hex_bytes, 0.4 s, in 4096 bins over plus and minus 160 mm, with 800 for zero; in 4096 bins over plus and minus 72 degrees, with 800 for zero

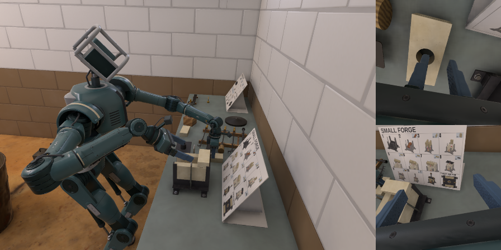R 3 478 765, 81 54 22, 26 0 -97, 110. L 169 774 1192, -1 100 1, -12 1 -99, 31. Base. Camera 826, 1 44 90, 100 -2 0

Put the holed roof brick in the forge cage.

80080080080080080000080080285F800800800B75800800800
